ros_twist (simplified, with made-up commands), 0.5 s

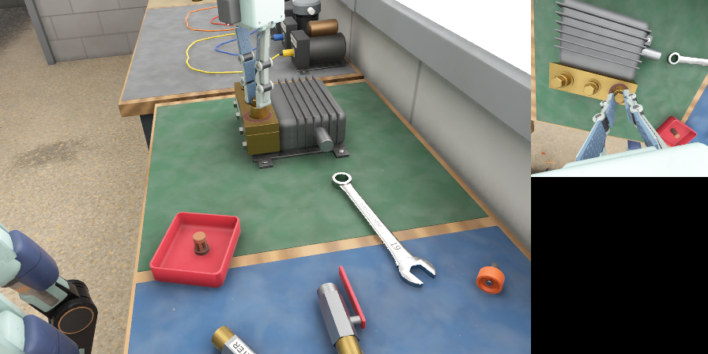R 520 -86 973, 0 0 -100, 14 -99 0, 19. Base. Camera 200 -681 1275, 39 71 -58, 86 -51 -6

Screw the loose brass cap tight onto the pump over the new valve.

twist: {linear: {x: -0.001, y: 0.000, z: 0.001}, angular: {x: -0.01, y: 0.01, z: -0.54}}
gripper: {position: 0.000}
cmd_vel: {linear: {x: 0.000, y: 0.000}, angular: {z: 0.000}}
